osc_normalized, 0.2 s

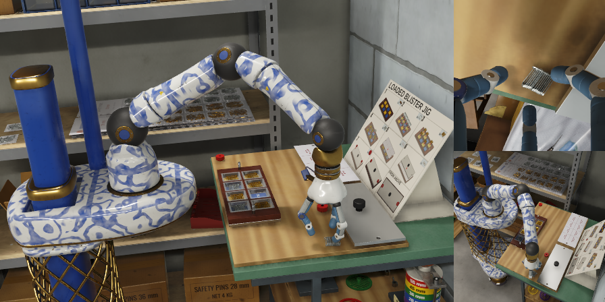R 529 -292 49, -1 0 -100, 98 -18 -1, 55, tips 0 -36 147, 31 18 147, -31 18 146. Base. Camera 195 -1430 766, 8 92 -39, 99 -12 -6

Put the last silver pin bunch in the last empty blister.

[0.000, -0.001, -0.013, 0.000, 0.000, 0.000, 0.22, 0.000, 0.000, 0.000, 0.000, 0.000, 0.000, 0.000, 0.000, 0.000, 0.000, 0.000, 0.000]
